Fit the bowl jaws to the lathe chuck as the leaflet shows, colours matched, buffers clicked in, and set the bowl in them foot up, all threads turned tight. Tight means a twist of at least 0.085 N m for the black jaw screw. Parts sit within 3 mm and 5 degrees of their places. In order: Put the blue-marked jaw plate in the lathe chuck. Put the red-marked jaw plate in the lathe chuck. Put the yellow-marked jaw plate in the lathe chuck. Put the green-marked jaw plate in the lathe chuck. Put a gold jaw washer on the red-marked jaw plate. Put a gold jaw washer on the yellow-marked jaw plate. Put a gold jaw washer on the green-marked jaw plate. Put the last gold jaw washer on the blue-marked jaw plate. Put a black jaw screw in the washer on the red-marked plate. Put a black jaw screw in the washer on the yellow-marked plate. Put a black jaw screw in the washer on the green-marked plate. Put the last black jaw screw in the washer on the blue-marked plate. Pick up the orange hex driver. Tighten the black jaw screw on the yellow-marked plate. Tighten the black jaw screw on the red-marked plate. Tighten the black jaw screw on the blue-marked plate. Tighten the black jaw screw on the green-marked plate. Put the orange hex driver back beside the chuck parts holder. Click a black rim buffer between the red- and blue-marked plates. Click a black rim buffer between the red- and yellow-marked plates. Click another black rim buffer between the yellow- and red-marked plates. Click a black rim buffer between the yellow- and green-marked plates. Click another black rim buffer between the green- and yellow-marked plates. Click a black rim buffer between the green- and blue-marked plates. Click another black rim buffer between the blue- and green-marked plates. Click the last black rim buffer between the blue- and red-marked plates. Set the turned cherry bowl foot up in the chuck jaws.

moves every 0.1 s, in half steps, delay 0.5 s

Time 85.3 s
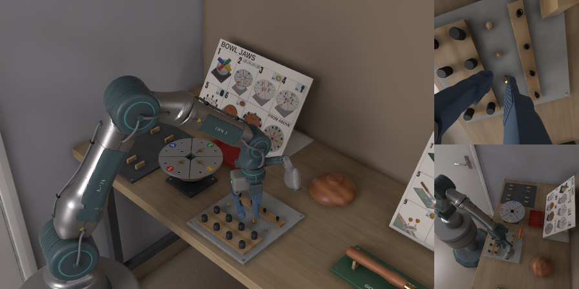C536 R522792568502600501596498527024e449674532

R498498496504406498500
R498498496504406501500
R498500496504408501500
R496500495504408501500
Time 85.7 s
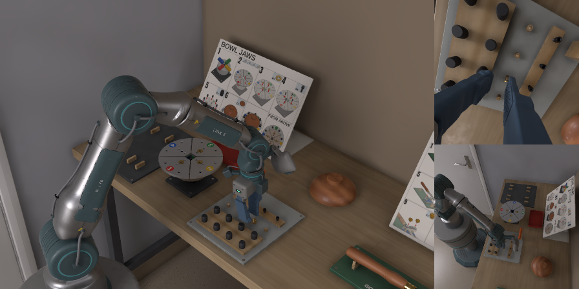C536 R521791567503600505550494586024e448673530

R496498495503408502500
R498498496503408502500
R498500496502408504500
R498500496500408503500
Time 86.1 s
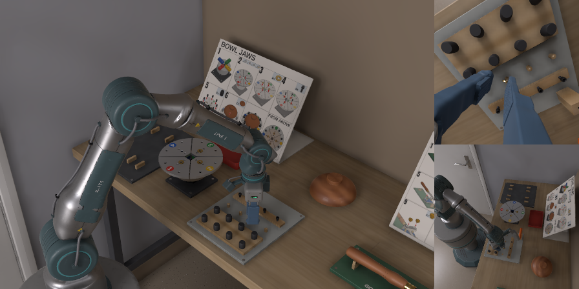C536 R521791567499600509492491599024e449674529

R498498496500408503500
R497498498500406503500
R497500498499406504500
R497500498499408504500
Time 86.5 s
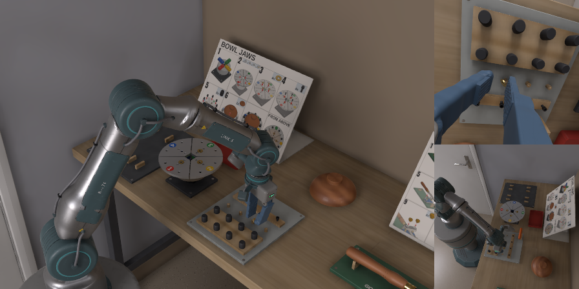C536 R521792566491599508425488565024e453676530

R498500496498408503500
R497500498496408502500
R496500499495410504500
R497500498496412502500
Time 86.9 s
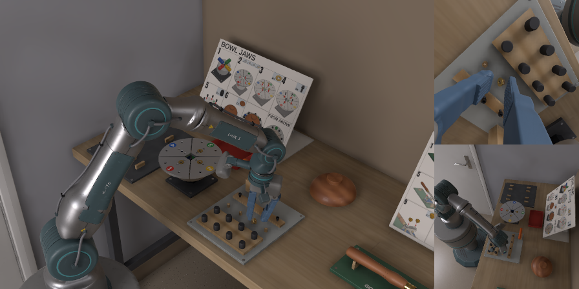C536 R521792566485599501401485502024e456679533

R500500497496420502500
R497500498497438500500
R498500499497458500500
R498498499498480499500
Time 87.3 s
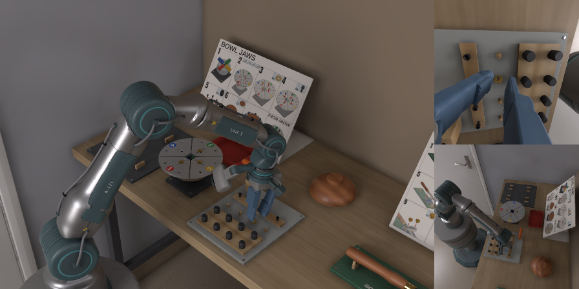C536 R521793565485598491417483446024e457680535

R498498499500494500500
hold
hold
R498506496500496500496
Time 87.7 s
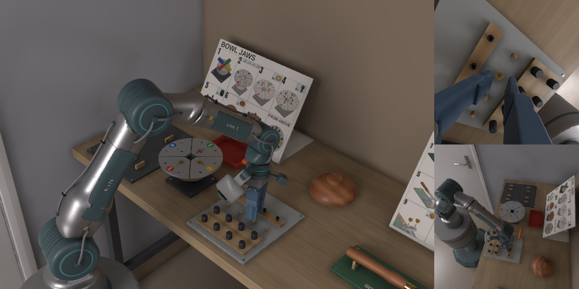C536 R521793565491598481460480411024e455680538

R499514494500490500500
R500522497500492500500
R500524500
R498522499
